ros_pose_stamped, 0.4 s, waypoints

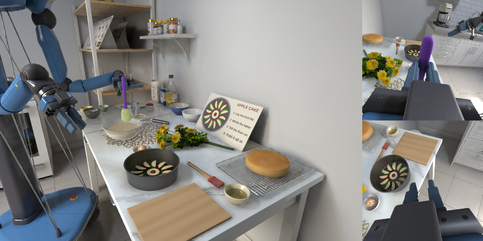R 481 -409 252, 65 -31 -70, -43 -90 0, 25. L 504 112 281, 37 -92 -14, -93 -37 0, 19. Base. Camera 816 -1052 502, 0 94 -34, 100 0 0
right_pose: {position: {x: 0.4814, y: -0.4094, z: 0.2518}, orientation: {x: 0.898, y: -0.205, z: 0.380, w: 0.086}}
right_gripper: {position: 0.0254}
left_pose: {position: {x: 0.5043, y: 0.1122, z: 0.2811}, orientation: {x: 0.624, y: -0.422, z: 0.544, w: 0.370}}
left_gripper: {position: 0.0195}
base: {forward: 0.0000, left: 0.0000, turn_left: 0.000}

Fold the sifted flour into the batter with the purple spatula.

right_pose: {position: {x: 0.4817, y: -0.4092, z: 0.2521}, orientation: {x: 0.898, y: -0.205, z: 0.379, w: 0.086}}
left_pose: {position: {x: 0.4843, y: 0.1023, z: 0.2411}, orientation: {x: 0.658, y: -0.443, z: 0.503, w: 0.343}}
left_gripper: {position: 0.0000}
base: {forward: -0.0001, left: 0.0002, turn_left: 0.000}
